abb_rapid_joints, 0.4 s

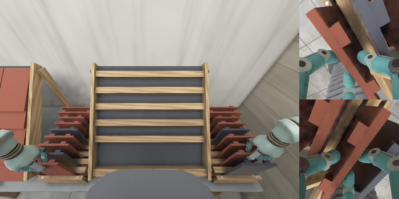R joints 84 90 -107 109 -121 81 -3, 319 -520 969, 0 0 -100, -100 0 0, 29, tips 0 -23 147, 20 10 146, -20 10 146. L joints 102 98 -125 116 -126 84 -5, 271 520 967, -1 0 -100, 100 0 -1, 29, tips 0 22 147, 20 -11 147, -20 -11 146. Torso joints 500. Base. Head 0 42. Camera 107 0 1541, 74 0 -67, 0 -100 0
T_ROB_R: MoveAbsJ [84.0,90.3,-107.0,109.2,-121.0,80.7,-2.6], vmax, fine, tool0;
T_ROB_R: g_MoveTo 29.2;
T_ROB_R: Set_thumb [0.0,-23.1,146.9];
T_ROB_R: Set_index [19.8,10.3,146.2];
T_ROB_R: Set_middle [-19.8,10.5,146.2];
T_ROB_L: MoveAbsJ [102.4,98.5,-124.6,115.9,-126.1,84.3,-4.6], vmax, fine, tool0;
T_ROB_L: g_MoveTo 29.2;
T_ROB_L: Set_thumb [0.0,22.4,146.7];
T_ROB_L: Set_index [19.9,-11.5,146.8];
T_ROB_L: Set_middle [-19.5,-11.0,146.3];
Set_torso [499.5];
Set_base [0.0,0.0,0.0];
Set_head [0.1,42.1];

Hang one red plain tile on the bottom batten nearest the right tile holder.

T_ROB_R: MoveAbsJ [83.3,90.1,-107.5,109.0,-120.8,79.3,-1.9], vmax, fine, tool0;
T_ROB_R: g_MoveTo 30.4;
T_ROB_R: Set_index [19.9,12.2,147.1];
T_ROB_R: Set_middle [-19.9,12.2,147.2];
T_ROB_L: MoveAbsJ [102.0,98.2,-125.4,115.6,-125.9,82.8,-3.9], vmax, fine, tool0;
T_ROB_L: Set_thumb [0.0,22.6,146.7];
T_ROB_L: Set_index [19.9,-10.9,146.4];
T_ROB_L: Set_middle [-19.9,-11.1,146.4];
Set_head [0.2,42.1];
